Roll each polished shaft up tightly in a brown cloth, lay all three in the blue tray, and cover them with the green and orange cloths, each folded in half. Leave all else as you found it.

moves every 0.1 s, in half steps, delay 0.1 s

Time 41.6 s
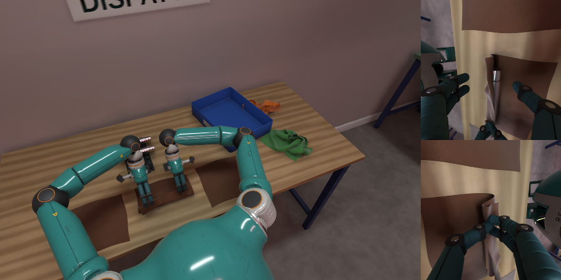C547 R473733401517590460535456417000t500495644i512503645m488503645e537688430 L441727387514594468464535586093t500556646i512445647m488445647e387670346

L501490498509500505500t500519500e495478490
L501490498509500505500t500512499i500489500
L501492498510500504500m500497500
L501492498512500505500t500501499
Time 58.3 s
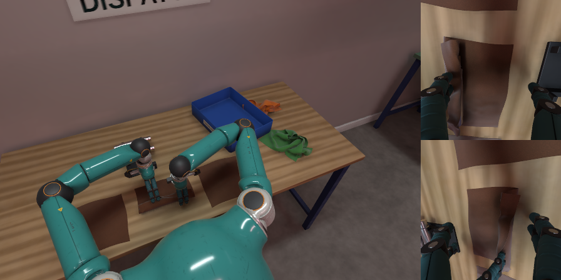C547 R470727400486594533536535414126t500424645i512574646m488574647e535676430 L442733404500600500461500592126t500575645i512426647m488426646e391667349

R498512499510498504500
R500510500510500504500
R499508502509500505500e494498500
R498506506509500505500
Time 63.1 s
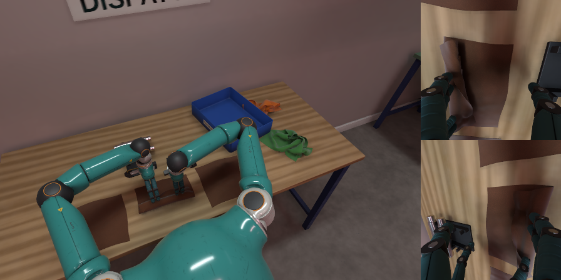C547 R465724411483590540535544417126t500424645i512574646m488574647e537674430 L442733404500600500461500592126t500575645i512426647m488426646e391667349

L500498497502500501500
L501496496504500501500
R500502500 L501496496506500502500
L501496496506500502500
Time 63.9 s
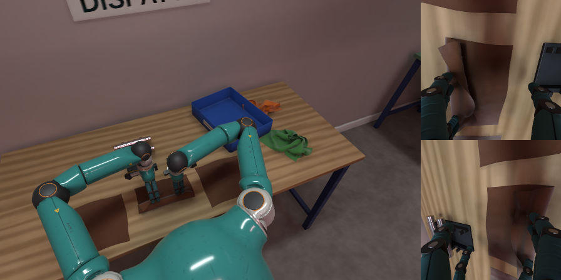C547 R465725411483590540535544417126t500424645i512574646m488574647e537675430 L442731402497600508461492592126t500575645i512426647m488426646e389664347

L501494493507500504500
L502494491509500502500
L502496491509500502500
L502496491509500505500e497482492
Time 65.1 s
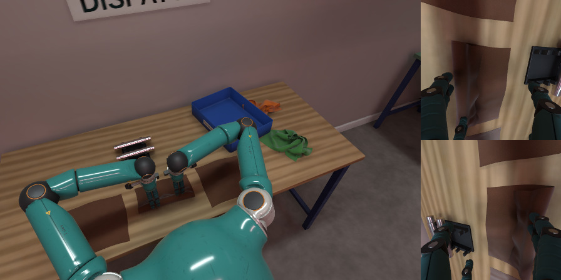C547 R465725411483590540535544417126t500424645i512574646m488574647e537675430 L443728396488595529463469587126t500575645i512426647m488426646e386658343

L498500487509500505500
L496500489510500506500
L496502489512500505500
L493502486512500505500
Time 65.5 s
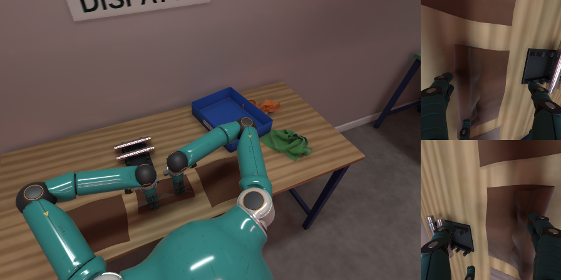C547 R465725411483590540535544417126t500424645i512574646m488574647e537675430 L442728394485591538465459584126t500575645i512426647m488426646e385657341

L493502486512500505500
L492500488512500505500
L494502489510500506500
L492502491510500506500
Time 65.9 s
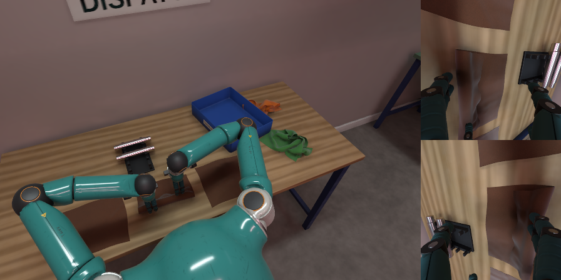C547 R465725411483590540535544417126t500424645i512574646m488574647e537675430 L441729391481587545466451580126t500575645i512426647m488426646e384657340

L494498495510500504500
L492494501509500502500
L490492502506500502500
L490492505505498504500
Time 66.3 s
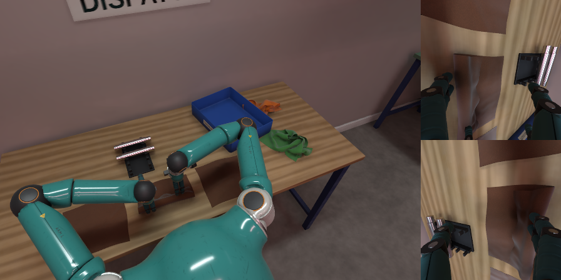C547 R465725411483590540535544417126t500424645i512574646m488574647e537675430 L439727391479584551468445577126t500575645i512426647m488426646e383657339

L495490506
L496490507
L496490507e495488493
L496490507e501488496
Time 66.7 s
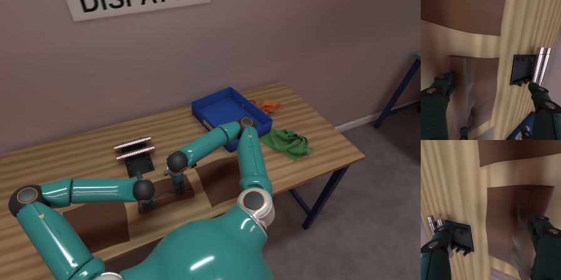C547 R465725411483590540535544417126t500424645i512574646m488574647e537675430 L438725392478583552468444576126t500575645i512426647m488426646e383656338

L499492507
L498494509
L498494509498502499500
L495494509
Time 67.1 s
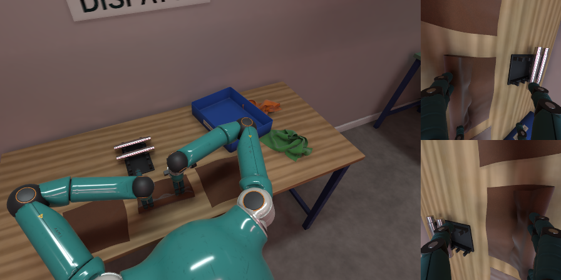C547 R465725411483590540535544417126t500424645i512574646m488574647e537675430 L437724394478583551468444576126t500575645i512426647m488426646e383655338

L495496509498500499500
L496498510
L496498510497500497500
L496500507496500499500
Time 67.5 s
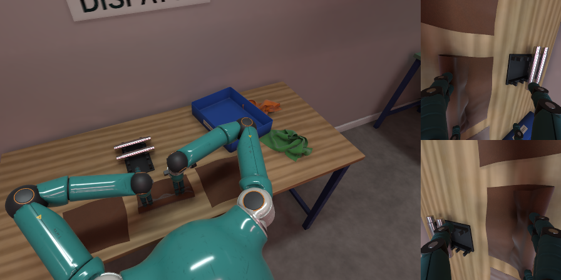C547 R465725411483590540535544417126t500424645i512574646m488574647e537675430 L437723396479584551468445577126t500575645i512426647m488426646e382655337

L496500507496500499500
L496502507496500499500
L496502507495500496500
L496502507495500496500
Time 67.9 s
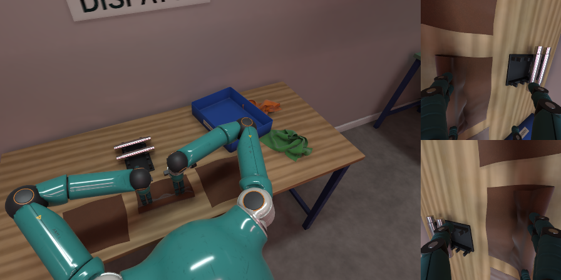C547 R465725411483590540535544417126t500424645i512574646m488574647e537675430 L436723398480586547467449579126t500575645i512426647m488426646e382655337

L496502507496500499500
L498502506497500500500
L498502506496500499500
L498502506
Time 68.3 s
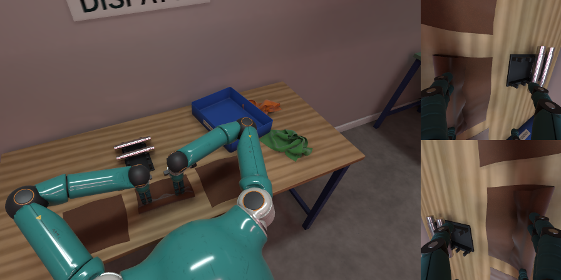C547 R465725411483590540535544417126t500424645i512574646m488574647e537675430 L435724399481588545466452581126t500575645i512426647m488426646e382656337

L499502504
hold
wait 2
R501500496498500499500t500509500i500491500m500492500 L503500497498500499500t500490500i500509499m500509500
R502498494497500497500t500513500i500487500m500488500 L504500495t500487500i500512499m500513500
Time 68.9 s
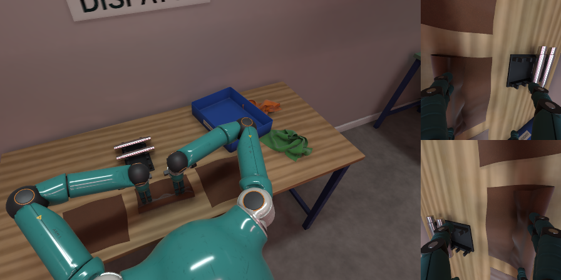C547 R465725411483590540535544417126t500425645i512574646m488573647e537674430 L435724399481588544466452581126t500575645i512426647m488426646e382656337

R502496491t500512500i500488500m500489500 L507500495496500499500t500488500i500510499m500512500
R502496491496500499500t500509500i500489500m500490500 L508500494496500499500t500491500i500510499m500511500
R504498490t500507500i500488500m500490500 L508498494496500499500t500494500i500512500m500512500
R504498490496500499500t500506500i500488500m500490500 L508500491494500498500t500494500i500512500m500512500
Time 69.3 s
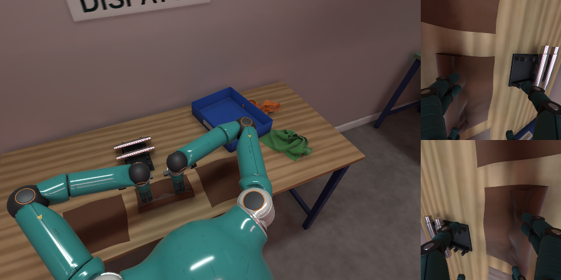C547 R466724409484591538536541416105t500438646i512560647m488561647e536674430 L436724398482589542465454582105t500561645i512439647m488440647e383656338

R505498488494500498500t500506500i500488500m500490500 L509500492494500498500t500494500i500513500m500511500
R505500488494500498500t500506500i500488500m500489500 L509500492494500498500t500494500i500512500m500512500
R504500490494500498500t500507500i500488500m500489500 L511500491493500496500t500493500i500512500m500512500
R503500487494500498500t500508500i500495500m500489500 L511502491493500496500t500492500i500505500m500510500e503492503
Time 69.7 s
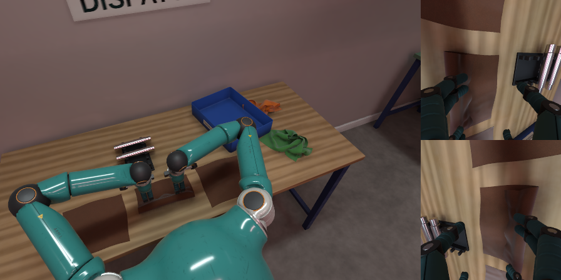C547 R467724407485593534536537415081t500447646i512544647m488547647e536674430 L438724396484591538465459584080t500553646i512456646m488456647e383655338

R502498489494500498500t500509500i500495500m500496500 L511502491494500498500t500491500i500505500m500505500
R502500489494500498500t500509500i500496500m500495500 L511500491494500498500t500491500i500504500m500503500
R502502489494500498500t500509500m500496500 L511500491493500496500t500491500
R503504487493500496500t500499500i500498500m500498500 L511502491493500496500t500498500i500504500m500504500
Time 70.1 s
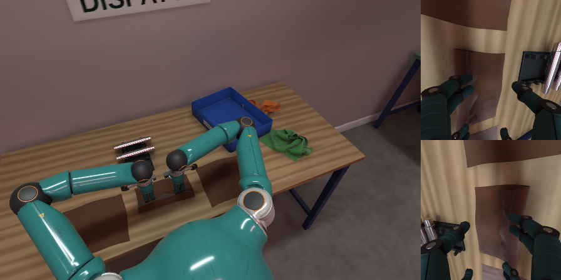C547 R468724404487594530537533413064t500457646i512537647m488539647e536674430 L441724394486593533464464586063t500543646i512462647m488463647e384654339

R504504490493500496500t500507499i500492499m500491499 L511504491493500496500t500488498i500512498m500512498
R504504490493500496500t500503500i500499500m500499500 L512504492491500498500t500497500i500502500m500502500
R504506490493500496500t500508499i500495499m500495499 L515504492490500496500t500487498i500507499m500506499
R502508491493500496500t500501500i500503500m500503500 L514506493491500495500t500502501i500494501m500494501
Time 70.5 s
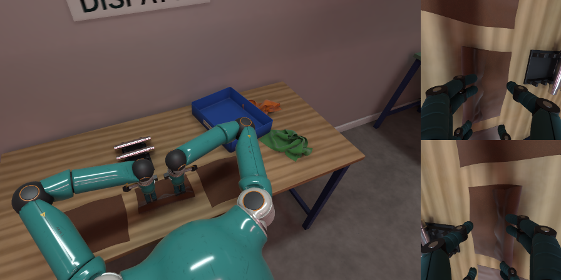C547 R468725402489596526538528412054t500462646i512532646m488533647e535674430 L443725392488595528463469588048t500535645i512470646m488470646e385655340

R501508490493500496500i500503500m500502500 L509508492493500496500
R502508489491500498500 L511508491493500496500t500506501
R504508490491500498500 L509508489493500496500
R505510491493500496500 L508510491491500498500i500499500
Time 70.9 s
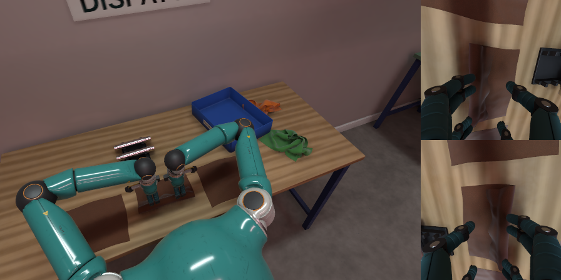C547 R469727399492598519538521410055t500463645i512535646m488535647e535676430 L446727390491597522462477590054t500536646i512464647m488465647e386656342

R504512490494500498500 L505510491491500498500
R504512490494500498500 L504512490493500496500
R504512493493500496500 L504514490493500496500
R502514494493500496500 L502514491493500496500
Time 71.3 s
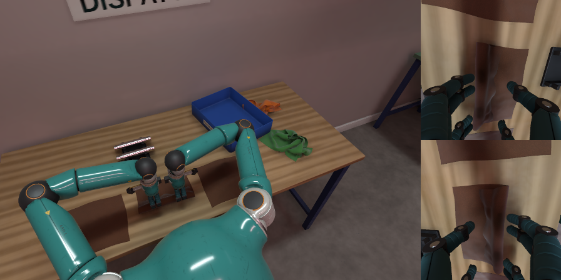C547 R470729397494599514539516409055t500463645i512535646m488535647e535678430 L447729388494599516462483591055t500537645i512464647m488465647e386658343

R503514497494500498500 L502514494493500496500
R501514498 L501514496494500498500
R500514500 L501514498496500499500
R500514500498500499500 L500516500
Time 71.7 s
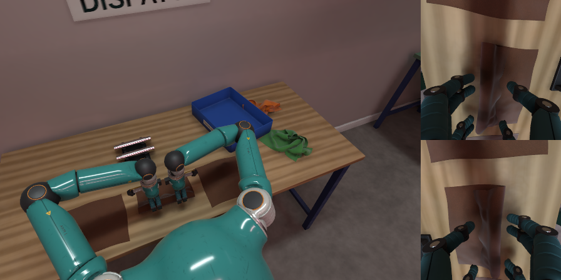C547 R470732396496599511539512409055t500463645i512535646m488535647e535680430 L448732386496599511461488591055t500537645i512464647m488465647e386661343

R500514500 L500516500
R500512500 L500514500
R501512498499500502500 L500512500498500499500
R501512498 L500512500
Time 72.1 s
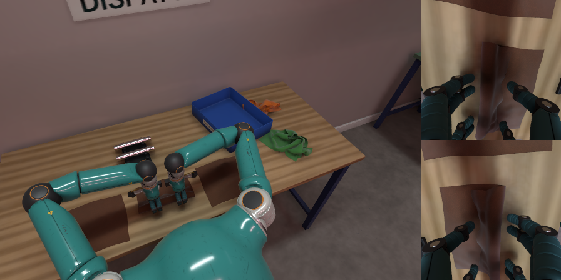C547 R470735396496599510539511409055t500463645i512535646m488535647e536682430 L448736386496599510461489592055t500537645i512464647m488465647e386663344

R500512500 L500514500
R500510500498500499500 L500512500
R500510500 L500510500
R500508500 L500508500
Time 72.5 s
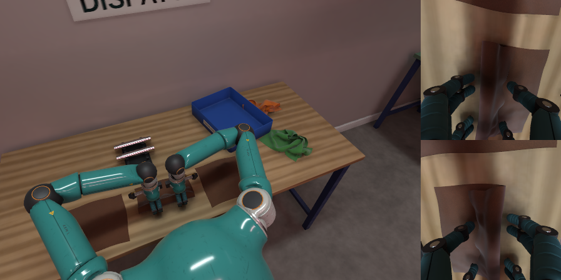C547 R470738396496600509539510408055t500463645i512535646m488535647e536683430 L448738386496599510461490592055t500537645i512464647m488465647e386664344

L500506500
hold
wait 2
Rt500505500i500495500m500495500 Lt500495500i500505500m500505500
hold
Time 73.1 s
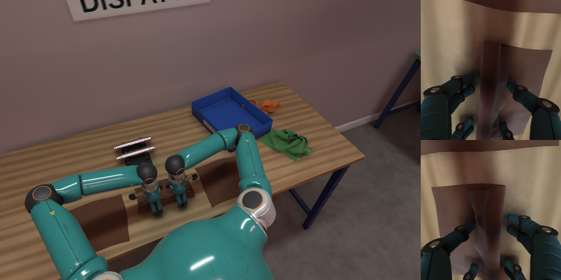C547 R470739396496600509539510408055t500463645i512535646m488535647e536684430 L448739386496599510461490592055t500537645i512464647m488465647e386665345

Rt500505500m500495500 Lt500495500i500505500m500505500
Rt500505500i500495500m500495500 Lt500495500i500505500m500505500
Rt500505500i500495500m500495500 Lt500495500i500505500m500506500
Rt500505500i500495500m500495500 Lt500495500i500505500m500506500
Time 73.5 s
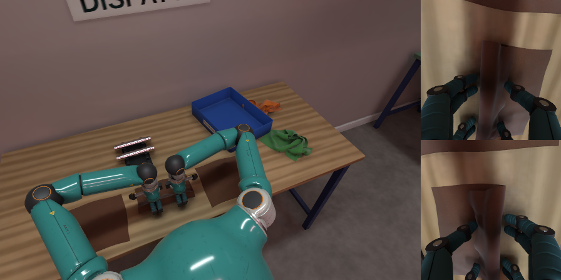C547 R470739396496600509539510408043t500469646i512530646m488530647e536684430 L448739386496599510461490592043t500531646i512470647m488471647e386665345

Rt500505500i500495500m500495500 Lt500495500i500505500m500506500
Rt500505500i500495500m500495500 Lt500495500i500505500m500506500
Rt500505500i500495500m500495500 Lt500495500i500505500m500506500
Rt500505500i500496500m500495500 Lt500495500i500505500m500506500
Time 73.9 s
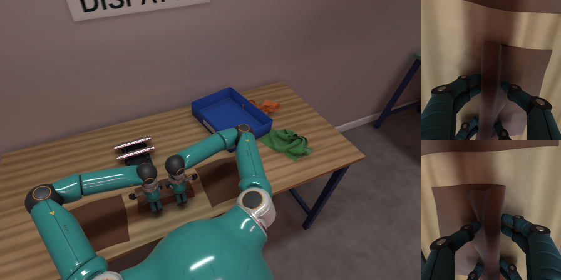C547 R470738396496600509539510408032t500475646i512524646m488524647e536684430 L448739386496599510461490592031t500525646i512476647m488477647e386665344

Rt500505500i500496500m500495500 Lt500495500i500505500m500507499
Rt500506500i500499500m500494500 Lt500494500i500505500m500508499
Rt500507499m500493499 Lt500499500i500506500m500504499
Rt500503499m500497499
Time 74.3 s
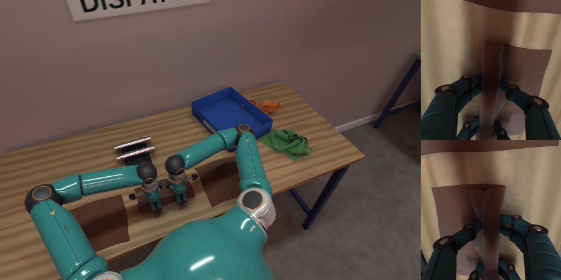C547 R470738396496600509539510408029t500476647i512523647m488522648e536684430 L448739386496599510461490592029t500524647i512478647m488477648e386665344

Rt500511496i500492498m500491497 Li500507499
Rt500518493i500486496m500485495 Lt500489496i500507497m500509497
Rt500523490i500482494m500481493 Lt500481493i500512495m500514495
Lt500475490i500516493m500519493
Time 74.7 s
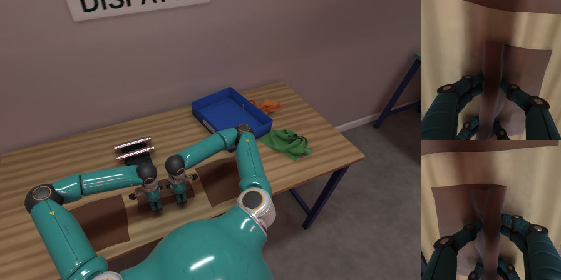C547 R471739396496600509539510408028t500478646i512524647m488522648e536684430 L448739386496599510461490592029t500525646i512480647m488478648e386665344

Rt500522491
hold
hold
hold
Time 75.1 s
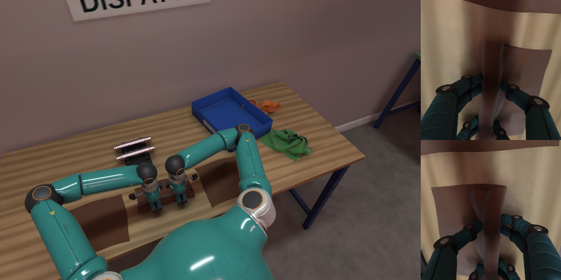C547 R471739396496600509539510408028t500478646i512524647m488522648e536684430 L448739386496599510461490592028t500524646i512480647m488478648e386665344

hold
hold
R499496502497500500500 L500498500496500499500
R499492502494500498500 L500494500493500496500
R499490502493500496500 L500490500491500495500
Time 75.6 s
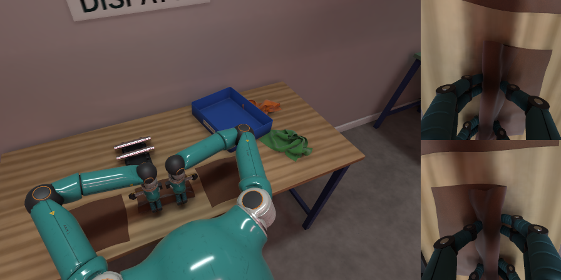C547 R470738396497600508539508408028t500478646i512524647m488522648e536684430 L448739386497600508461492592027t500523646i512480647m488478647e386665345

R497488500490500496500 L499490502490500496500
R497490500488500495500 L500496500488500495500t500484494i500511496m500514495
R500496500487500494500t500519492i500487496m500484494 L500502500487500494500t500494498i500504499m500507498
R500502500487500494500t500509497i500494498m500491497 L498504499486500495500t500500502i500500501m500502500
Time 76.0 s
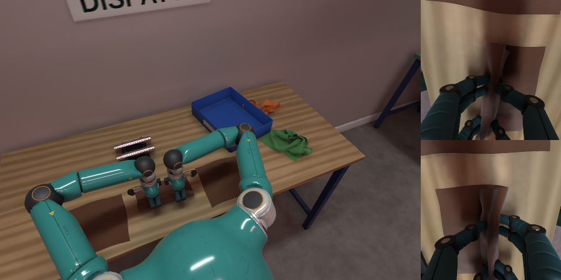C547 R470735396499600501539501408010t500488642i512515644m488514645e536682430 L448736387501600501461500592001t500508640i512491643m488489644e386665345

R502506501487500494500t500504500i500497500m500495499 L497504500486500495500t500501502i500500501m500503500
R502506501485500492500t500504500i500497500m500494499 L499502502486500495500t500499501i500502500m500504499e508502507
R502504501485500492500t500505499i500496499m500493498 L500502500486500495500t500498501i500504500m500505499
R502504501487500494500t500506499i500495499m500492498 L500502500487500494500t500497500m500505499
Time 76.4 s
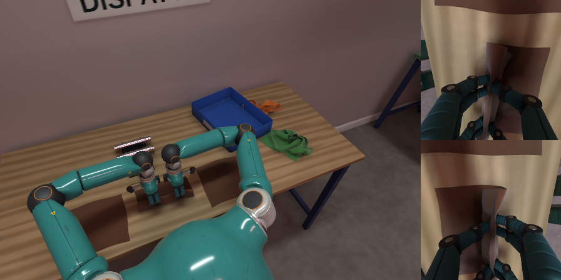C547 R470734397503600492539491408004t500491642i512513644m488513645e537683430 L447735387504600492461509592000t500507641i512491644m488490644e387665346

R502504501487500494500i500495499m500493498 L499502502487500494500t500495499i500505499m500506498
R500506500487500494500t500501500i500498500m500496499 L499502502488500495500t500494498i500506498m500507498
R502506501490500494500t500499501i500500501m500497500 L499502502488500495500t500494498i500507498m500508497
R503506500491500495500t500500501m500497500 L499502502490500496500t500493498m500509497
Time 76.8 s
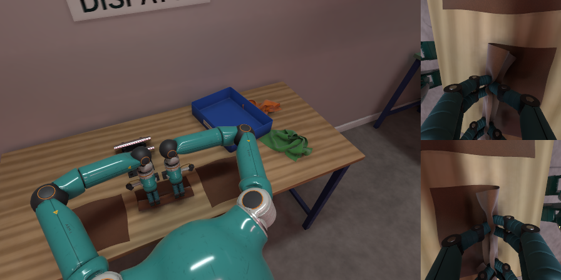C547 R470734397507598482538480410000t500494641i512509644m488509645e536684430 L447735387508598482462520590000t500505641i512493644m488492645e388668347

R501506498493500496500t500501500i500499500m500496499 L500502500491500498500t500492497i500508497m500510496
R501506498494500498500t500503500i500497499m500495498 L500504500t500491496i500509496m500511496
Rt500504499i500496499m500494498 Lt500490495i500510495m500512495
Rt500504499m500493498
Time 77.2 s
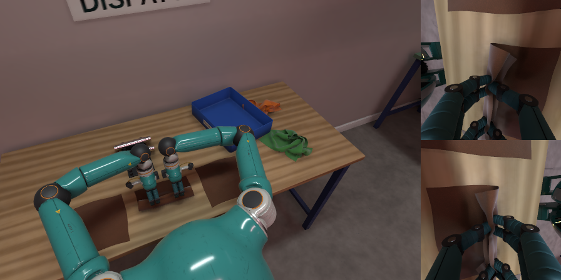C547 R470734397509597477538476411000t500494642i512509645m488509645e536685430 L447735387510597477462525589000t500504641i512493645m488492645e389668348

Rt500505498i500495498m500493497
Rt500506498i500495498m500492497
Rt500507498i500494498m500491497
Rt500508497m500491496
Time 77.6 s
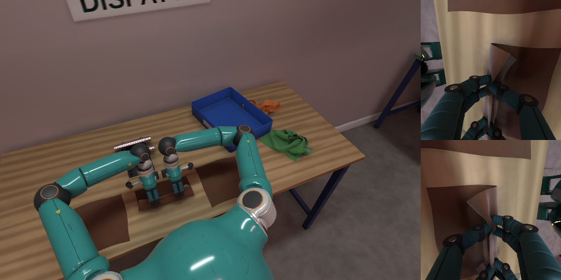C547 R470734397509597477538476411000t500495642i512508644m488508645e536685430 L447735387510597477462525589000t500504641i512493644m488492645e389668348

Rt500508496i500493497m500489495
Rt500510496i500492497m500488495
Rt500510495i500491496
Rt500511495m500487495
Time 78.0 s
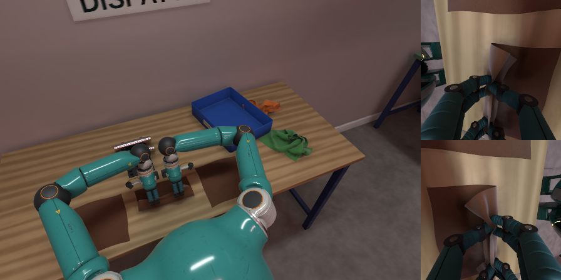C547 R470734397509597477538476411000t500496642i512508645m488508646e536685430 L447735387510597477462525589000t500504641i512493644m488492645e389668348

Ri500490495m500487494
Ri500490496
hold
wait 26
R503508497506500500500 L500504500506500502500t500491496i500510496m500511495
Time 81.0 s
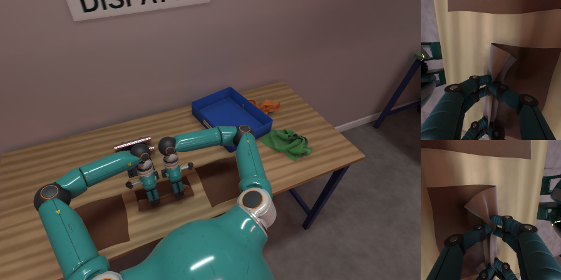C547 R470734397509597477538476411000t500496642i512507645m488508646e536685430 L447735387510597477462525589000t500504641i512493644m488492645e389668348

R503508497510500504500t500504498i500496498m500493497 L500504500510500504500t500497499i500505498m500506498
R503508497512500505500t500494502i500503501m500502500 L500502497512500505500t500507503i500497501m500498501
R504508498512500505500t500488503i500507502m500507501 L501502498513500506500t500512504i500492502m500493501
R504508498513500503500t500487504i500508502m500508501 L500504500513500506500t500513504i500491502m500492501
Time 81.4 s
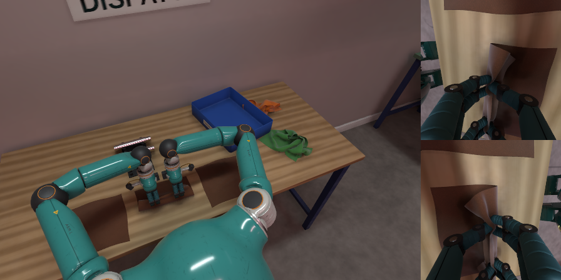C547 R470734397505599485539484409000t500492643i512509645m488510646e537684430 L448734387507599485462516591000t500507642i512491645m488490646e388666346

R503506497511500502500t500488503i500508502 L500504500512500505500t500513504m500494501
R501502498506500502500t500493502i500505501m500502500 Lt500509502i500497500
Rt500497501 Lt500503501
Rt500502500i500499500 Lt500498500
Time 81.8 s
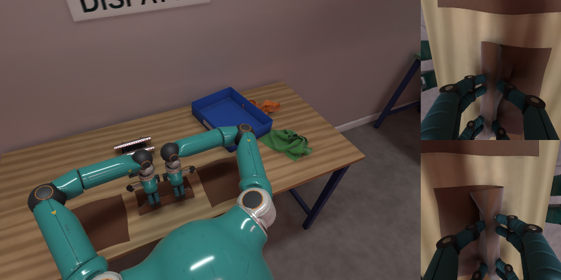C547 R470734397504599491539490408019t500481646i512517647m488515647e537683430 L447735387504599490461511592018t500520646i512485646m488485647e387665346

Rt500503499
Rt500503499 Lt500497499
hold
hold
R500504497503500500500t500498500i500502500m500503500 L500504500503500503500t500503500i500498500m500497500
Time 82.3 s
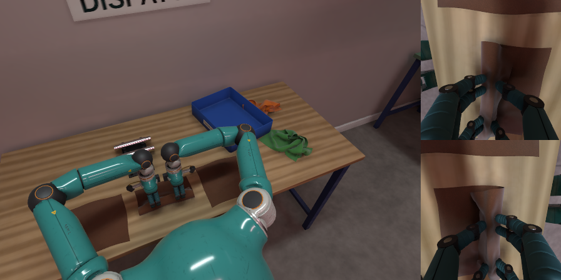C547 R470734397504599490539490408015t500483646i512516647m488515646e537683430 L447735387504599490461511592014t500516645i512485646m488485647e387665346

R500506497506500502500t500496500i500504500m500504500 L500506497506500502500t500504500i500496500m500496500
R500506500506500502500 L500506497506500502500t500504500
R500508500506500502500t500497500i500503499 L498506499506500502500
R501508498506500502500t500499500i500502499 L500506500506500502500
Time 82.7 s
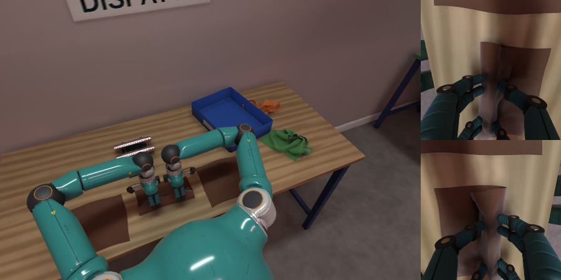C547 R470736396502600495539494408023t500480646i512519647m488519647e537683430 L447736387502600495461506592022t500520645i512481646m488481647e387665345

R500506500506500502500 L500506500506500502500
hold
R500502500
hold
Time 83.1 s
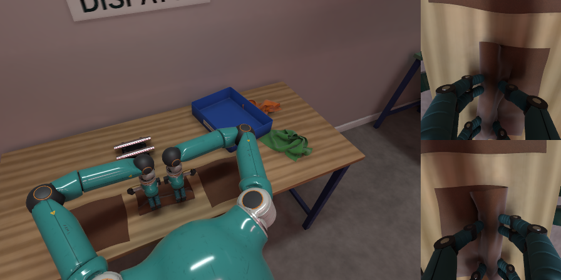C547 R470736396501600497539497408024t500479646i512521646m488520647e537684430 L447737387501600497461503592023t500521645i512481646m488481647e386665345

Ri500499501
hold
hold
Rt500501500i500498500
Rt500499500i500500499m500501500 Lt500502500i500498500m500498500
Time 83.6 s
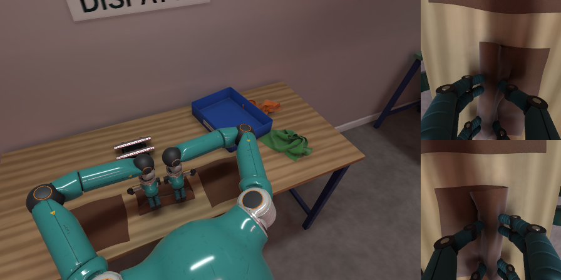C547 R470736396501600497539497408025t500479646i512521647m488520647e537684430 L447737387501600497461503592023t500521645i512481646m488480647e386665345

R500504500t500497499i500502499m500503500 L500502500t500503500i500497500m500497500
R500506500502500501500 L501504498502500501500t500503500
R500506500504500501500i500502500 L501506498504500501500
R501504498504500501500t500499500 L500506500504500501500
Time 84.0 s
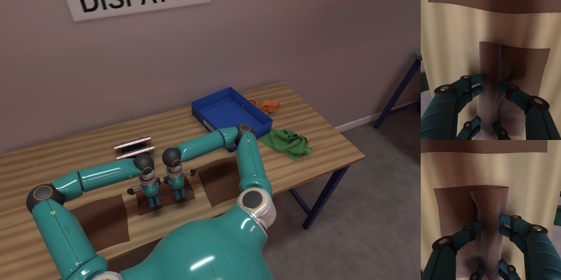C547 R470737397501600498539498408029t500476645i512522646m488522647e537684430 L448737386501600498461502592028t500524645i512478646m488478647e386665345

R501506498e502494501 L500506500
R500508500502500501500 L500508500502500501500
R500506500t500502500i500498500m500497500 L500508500
R500508500t500506499i500495499m500495499 L500508500
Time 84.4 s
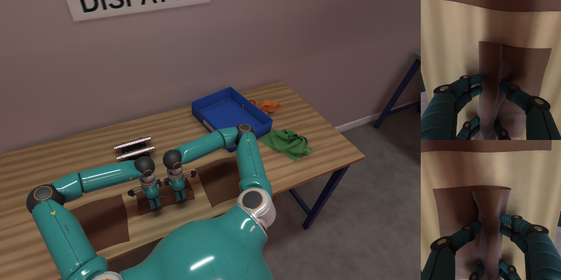C547 R470738396500600500539500408030t500476645i512523646m488523647e537683430 L447739387500600500461500592029t500524646i512478646m488477647e386666345

R500510500t500507498i500494498m500494498 L500510500
R500512500t500506499i500495499 L500510500
R500512500t500502500i500498500m500497500 L500508500t500499500
Rt500503500i500497500m500496500
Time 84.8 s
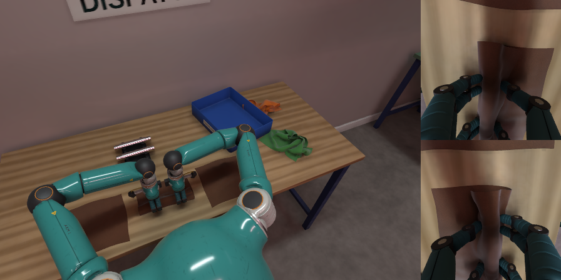C547 R470739396500600500539500408029t500477645i512523646m488522646e537684430 L448740387500600500461500592030t500525646i512478646m488477647e386666345

Rt500505499i500496499m500495499
Rt500504499i500496499m500496499 Lm500501499
Rt500499500i500499500m500499500 Lt500499500
hold
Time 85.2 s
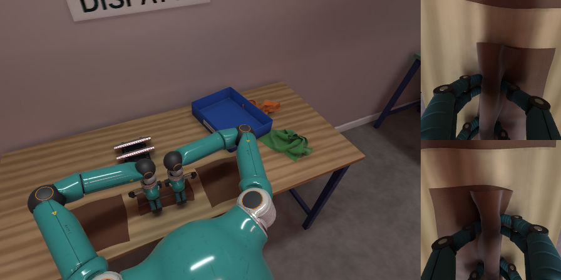C547 R470740396500600500539500408029t500477645i512523646m488522646e537684430 L448741386500600500461500592030t500524646i512477646m488477647e386667345

Rt500501500m500498500
Rt500503500i500498500
Lm500501500
Rt500509497i500493498m500492498 Lt500494499i500504500m500504500
